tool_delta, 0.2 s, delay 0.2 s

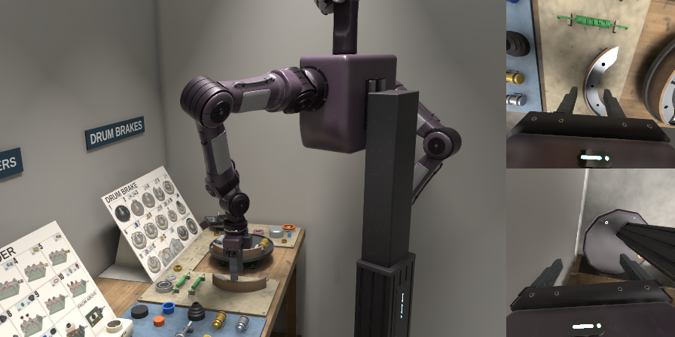R 447 775 1500, 1 100 1, 3 1 -100, 110. L -58 586 1166, 0 100 0, 20 0 98, 49. Base. Camera 1502, 0 24 97, 100 2 0

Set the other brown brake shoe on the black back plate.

R500500500500500500500 L501500512500500499500 B500500500
